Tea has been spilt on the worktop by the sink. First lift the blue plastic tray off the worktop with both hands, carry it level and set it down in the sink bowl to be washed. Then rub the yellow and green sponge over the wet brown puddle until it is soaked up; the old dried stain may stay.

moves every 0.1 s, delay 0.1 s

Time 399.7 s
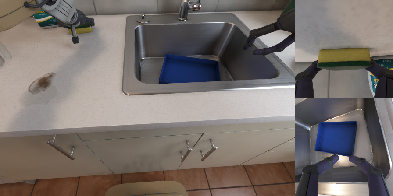C553 R581565345474586543593534489021t500481646i500519646e628511269 L429574403481560578403499477071t500547646i500459647e424527296

Lt500505501i500494501
Lt500512500i500484500
Lt500513500i500482500
Lt500511499i500484499
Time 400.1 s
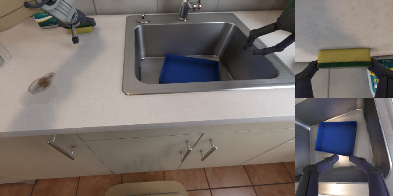C553 R581565345474586543593534489021t500481646i500519646e628511269 L429574403481560578403499477092t500556647i500448648e424527296

Lt500505499i500492499
Li500498499
Lt500499500
hold
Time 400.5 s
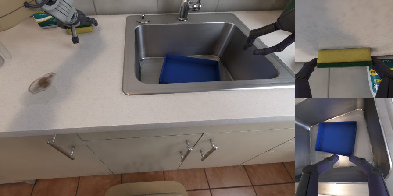C553 R581565345474586543593534489021t500481646i500519646e628511269 L429574403481560578403499477109t500563646i500437647e424527296

hold
L499495496
L500487493
L501478489
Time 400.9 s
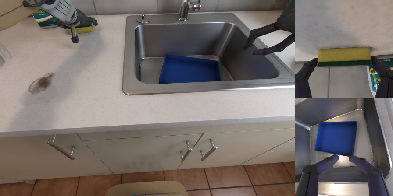C553 R581565345474586543593534489021t500481646i500519646e628511269 L429573402481560578403499477108t500563646i500438646e424527296

L502471484
L503470479
L504468473
L505470471
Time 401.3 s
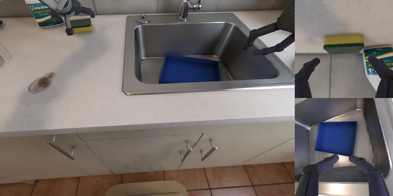C553 R581565345474586543593534489021t500481646i500519646e628511269 L431562396481559578403499477108t500563646i500438646e418520293

L505472472e491480491
L504477476e496481492
L503482481e498487494
L502489487
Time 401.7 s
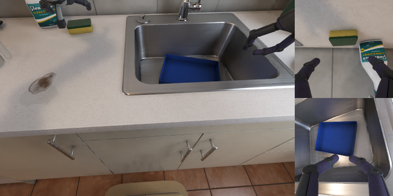C553 R581565345474586543593534489021t500481646i500519646e628511269 L433552386481559578403500477108t500563646i500438646e413512289

hold
hold
hold
hold
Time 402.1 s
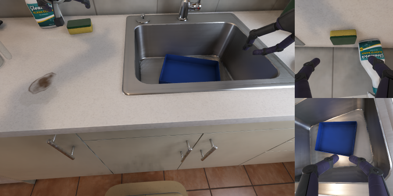C553 R581565345474586543593534489021t500481646i500519646e628511269 L433550384481560578403499477108t500563646i500438646e412510288

hold
hold
L499499499
hold
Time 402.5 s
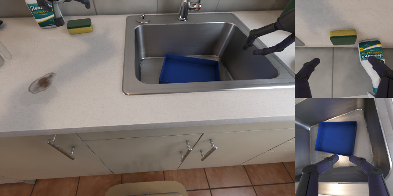C553 R581565345474586543593534489021t500481646i500519646e628511269 L433550384481560578403499477108t500563646i500438646e412510288

hold
hold
hold
hold
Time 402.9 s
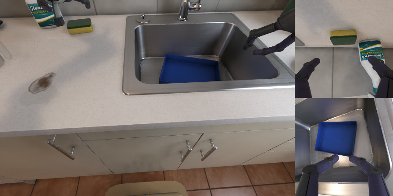C553 R581565345474586543593534489021t500481646i500519646e628511269 L433550384481560578403499477108t500563646i500438646e412510288

hold
hold
hold
hold
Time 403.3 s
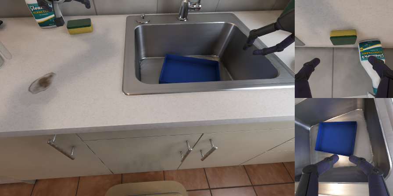C553 R581565345474586543593534489021t500481646i500519646e628511269 L433550384481560578403499477108t500563646i500438646e412510288

hold
hold
hold
hold
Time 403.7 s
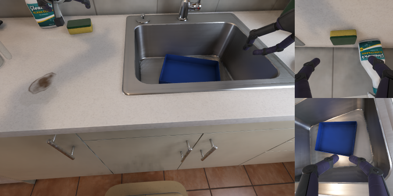C553 R581565345474586543593534489021t500481646i500519646e628511269 L433550384481560578403499477108t500563646i500438646e412510288

hold
hold
hold
hold
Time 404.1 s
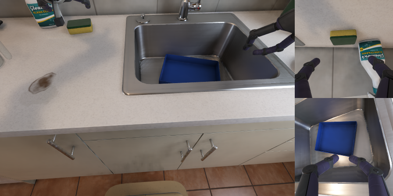C553 R581565345474586543593534489021t500481646i500519646e628511269 L433550384481560578403499477108t500563646i500438646e412510288

done
